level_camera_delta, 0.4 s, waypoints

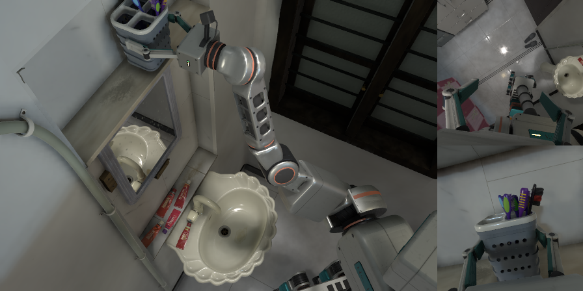R -188 632 688, -88 0 47, 47 0 88, 108. L 198 1007 -217, 0 100 0, -29 0 96, 144. Camera 2472, -2 87 50, 100 2 0

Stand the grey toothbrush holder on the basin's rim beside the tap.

R504500501499500503492 L500500500
